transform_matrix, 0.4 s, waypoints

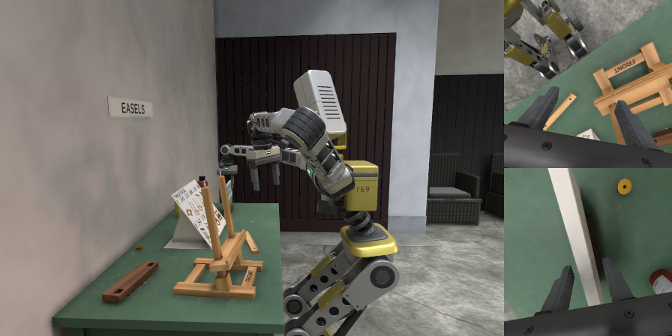R 506 -543 831, 1 0 -100, 100 1 1, 40. L 270 164 985, -10 -3 -99, 73 67 -9, 78. Base. Camera 240 1257 1198, 7 -99 -14, -100 -7 -1
right matrix: -0.008 1.000 0.007 0.506 1.000 0.008 -0.002 -0.543 -0.002 0.007 -1.000 0.831; gripper: 0.040
left matrix: -0.673 0.733 -0.096 0.270 0.738 0.674 -0.030 0.164 0.042 -0.091 -0.995 0.985; gripper: 0.078
base: 0.000 0.000 0.000

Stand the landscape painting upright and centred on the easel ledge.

right matrix: -0.007 1.000 0.002 0.506 1.000 0.007 0.005 -0.543 0.005 0.003 -1.000 0.827; gripper: 0.000
left matrix: -0.673 0.733 -0.095 0.269 0.738 0.674 -0.030 0.165 0.042 -0.091 -0.995 0.985
